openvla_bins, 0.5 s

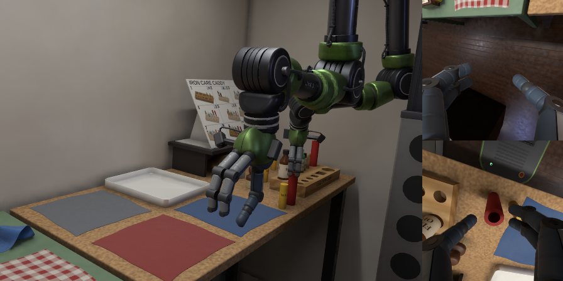R 274 96 1224, -6 98 19, -24 17 -95, 47, tips 0 -33 146, 12 32 147, -12 32 147. L 33 115 603, -38 90 -24, 50 41 76, 60, tips 0 39 145, 12 -38 146, -12 -38 146. Base. Camera 1226, 6 -98 -19

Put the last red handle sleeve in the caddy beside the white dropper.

128 133 130 128 128 128 96 128 128 128 128 128 128 128 128 128 128 128 128 128 128 128 123 128 128 128 128 128 128 128 128 128 128 128 128
